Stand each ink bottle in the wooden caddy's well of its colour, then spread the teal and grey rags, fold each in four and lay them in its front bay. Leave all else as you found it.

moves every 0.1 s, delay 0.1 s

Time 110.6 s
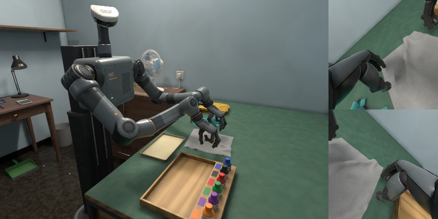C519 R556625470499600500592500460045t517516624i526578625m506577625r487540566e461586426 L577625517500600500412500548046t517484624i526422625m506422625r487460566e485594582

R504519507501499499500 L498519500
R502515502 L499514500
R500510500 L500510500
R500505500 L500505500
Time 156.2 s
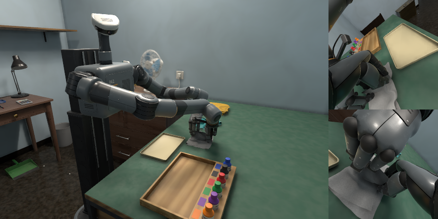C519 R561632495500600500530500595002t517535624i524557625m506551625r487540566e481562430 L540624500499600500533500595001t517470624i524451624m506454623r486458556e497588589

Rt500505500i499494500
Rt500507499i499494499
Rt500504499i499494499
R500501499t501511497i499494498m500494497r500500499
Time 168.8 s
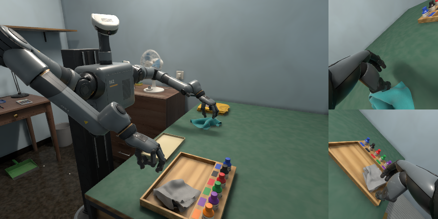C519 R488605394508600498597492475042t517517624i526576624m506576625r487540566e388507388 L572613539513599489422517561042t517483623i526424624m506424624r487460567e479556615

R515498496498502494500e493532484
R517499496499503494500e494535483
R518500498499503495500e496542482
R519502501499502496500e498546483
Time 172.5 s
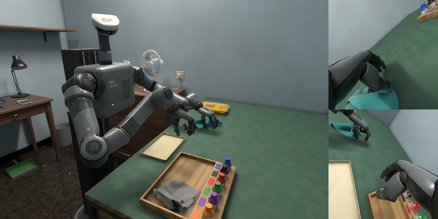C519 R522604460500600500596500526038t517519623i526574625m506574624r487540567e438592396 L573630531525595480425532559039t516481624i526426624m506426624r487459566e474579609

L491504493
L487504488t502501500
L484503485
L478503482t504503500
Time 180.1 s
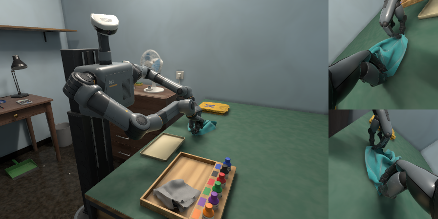C519 R545633522500600500572500569000t518534623i524553623m506546624r487541559e470586437 L553632565501600499435501576000t518457621i524443625m506445623r486457557e463554620

R500500500m500493496 L499501502
R500493500r500501499 L499494502
R501483500t501517495 L500484501
R500474500i500495498r500501499 L500474500m500506497
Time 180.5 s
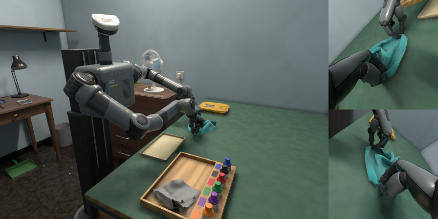C519 R546629523499600500572500569000t518534623i524552623m506546624r487542557e471585436 L553629565500600499435500576000t518457621i524443625m506445623r486457557e461554620

R499472500 L499472499
R499477500t501517494 L499477499e496495501
R500484500 L500485500e497495501
R501493499 L501493500
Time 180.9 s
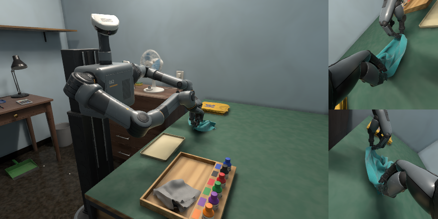C519 R545620523499600500573500569000t518534623i524552623m506547624r486543556e473582435 L553619565500600500435500576000t518457621i524443625m506445623r486457557e459552620

hold
R500500500
hold
hold
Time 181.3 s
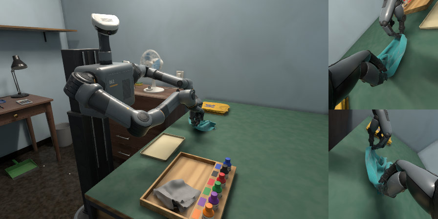C519 R546619522499600500573500569000t518534623i524552623m506547624r486543556e473582435 L553619565500600500435500576000t518457621i524443625m506445623r486457557e459552620

hold
R502490495500503499500 L504490496500500499500
R505479489501505499500 L509479492499501499500
R509466482502508498500 L515467486498502499500
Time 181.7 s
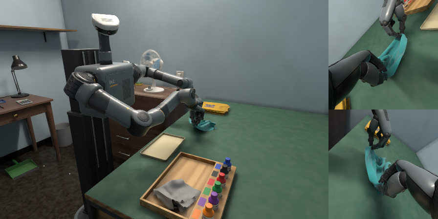C519 R547615520500600501575499566000t518534623i524552623m506547624r486543556e473581434 L555615564501600499436501577000t518457621i524443625m506445623r486457557e461551620

R511458477502510498500e507481482 L520458482498502498500
R513455475501511498500e510470477 L522454480498501498500
R513455474501511497500e510465476 L521456480498501498500e524483495
R514459473502511497500e505472479 L522461477498502498500
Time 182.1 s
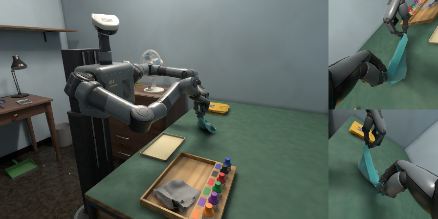C519 R552596510505600503585495553000t518534623i524553623m506547624r486543556e476570425 L564596555503600496438505578000t518457621i524443625m506445623r486457557e470546618

R515465470502511497500e501484485 L524465473497502498500
R517472466501510497500e498496490 L526472467497502498500
R519478463501509496500 L527479463496502497500
R520483461501509496500 L528482463496501497500
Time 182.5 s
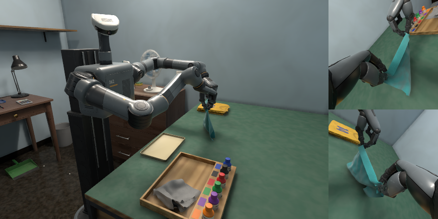C519 R560583496510599504591489539000t518535623i524553624m506547624r486543556e476566419 L575583541506599491441511580000t518457621i524443625m506445623r486457557e483531611

R519485462501509496500 L528484465496500497500e527433455
R519486461501509495500 L529485463497500496500e527450452
R520486460501509495500 L529488459496501496500e528472454
R521485460501509495500 L530487458496502496500e527486459
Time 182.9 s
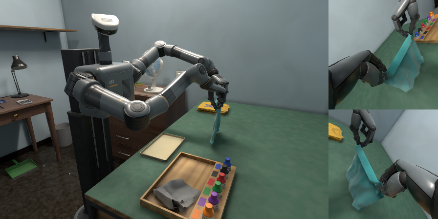C519 R569577479517598504595482526000t518535623i524553624m506547624r486543556e474565413 L587576523510598486442517580000t518457621i524443625m506445623r486457557e495509591

R521485460501509495500 L531487458496502497500e526499465
R521484460501509495500 L531487459496501497500e525505467
R520485460501509496500 L529487459496501496500e523508467
R517488467501508496500 L524488465496501497500e519510473
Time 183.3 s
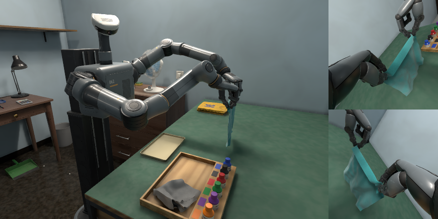C519 R578570461524597503596476513000t518535623i524553624m506547624r486543556e473562410 L600570504513597480445524580000t518457621i524443625m506445623r486457557e506509576

R512491475501506497500 L519492475497500498500e514510480
R507495487500503498500 L511496488498500498500e507506489
R502497496500501499500
R500499501 L501500503
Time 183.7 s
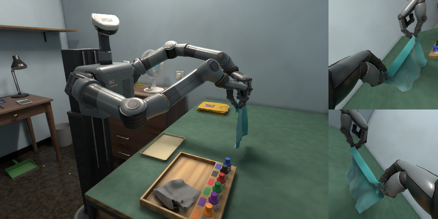C519 R582568454527596503596473507000t518535623i524553624m506547624r486543556e472561409 L605568496515596477446528580000t518457621i524443625m506446623r486457557e510512570

hold
hold
R499500499 L500501500
hold
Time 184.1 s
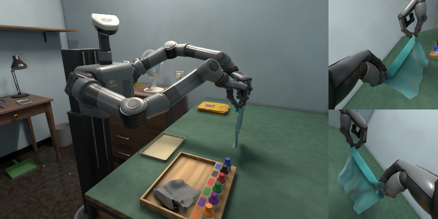C519 R582568454527596503596473507000t518535623i524553624m506547624r486543556e473561409 L605568497515596477446528580000t518457621i524443625m506446623r486457557e510512570

hold
hold
hold
hold
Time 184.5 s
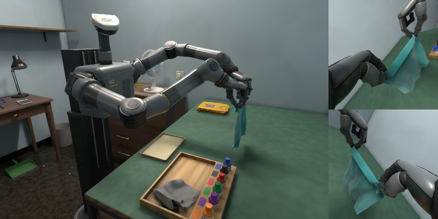C519 R582568454527596503596473507000t518535623i524553624m506547624r486543556e472561409 L605568497515596477446528580000t518457621i524443625m506446623r486457557e510512570

hold
hold
hold
hold
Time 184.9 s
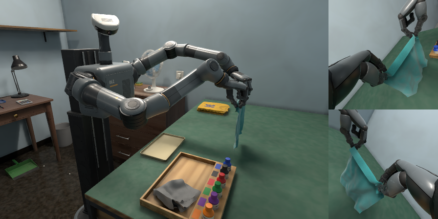C519 R582568454527596503596473507000t518535623i524553624m506547624r486543556e472561409 L605568497515596477446528580000t518457621i524443625m506446623r486457557e510512570

hold
hold
hold
hold
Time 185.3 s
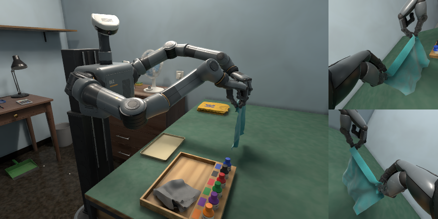C519 R582568454527596503596473507000t518535623i524553624m506547624r486543556e472561409 L605568497515596477446528580000t518457621i524443625m506446623r486457557e510512570

hold
hold
hold
hold
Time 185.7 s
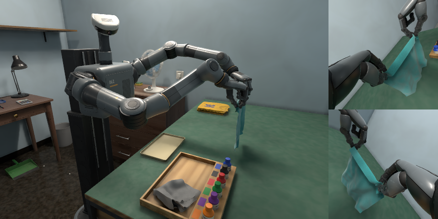C519 R582568454527596503596473507000t518535623i524553624m506547624r486543556e472561409 L605568497515596477446528580000t518457621i524443625m506446623r486457557e510512570

hold
hold
hold
hold
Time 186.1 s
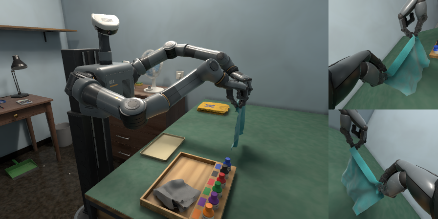C519 R582568454527596503596473507000t518535623i524553624m506547624r486543556e472561409 L605568497515596477446528580000t518457621i524443625m506446623r486457557e510512570

hold
hold
hold
hold
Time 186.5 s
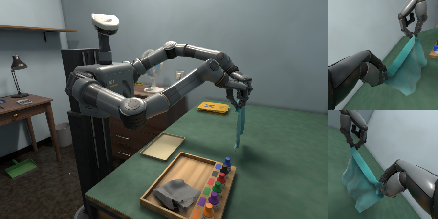C519 R582568454527596503596473507000t518535623i524553624m506547624r486543556e472561409 L605568497515596477446528580000t518457621i524443625m506446623r486457557e510512570

hold
hold
hold
R497507501 L498507502
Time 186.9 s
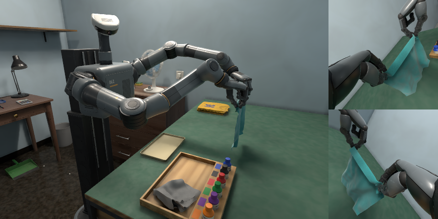C519 R582568454527596503596473507000t518535623i524553624m506547624r486543556e472561409 L605568497515596477446528580000t518457621i524443625m506446623r486457557e510512570

R495516502 L495515503
R492526504 L492525505
R489533505 L489533506e499501505
R487536506 L487536507e498500504
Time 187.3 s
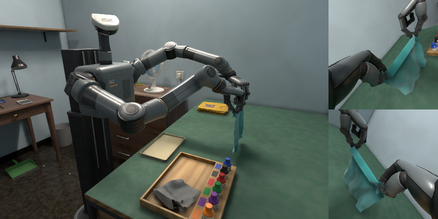C519 R579578456527596503596473507000t518535623i524553624m506547624r486543556e469568407 L602578499515596477446528580000t518457621i524443625m506446623r486457557e509513572

R485536507 L485535508e498501506
R479536510499500502500 L479535511502500501500e496503512
R474535514499500503500 L473534514503500502500e494502516
R472534515500500504500 L471534516503500502500e493502517
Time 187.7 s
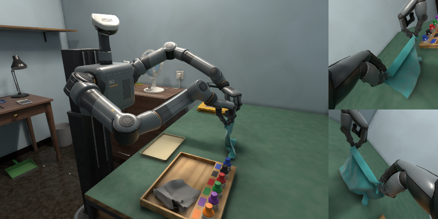C519 R570594461525597502596475507000t518535623i524553624m506547624r486543556e463577406 L593593503514597479446525580000t518457621i524443625m506446623r486457557e508514577

R471533515500500504500 L471533516503500502500e493502515
R471534515499500504500 L470534515503500503500
R472534515499500504500 L471533514503500502500
R473533515500500504500e486515500 L472532514503500502500
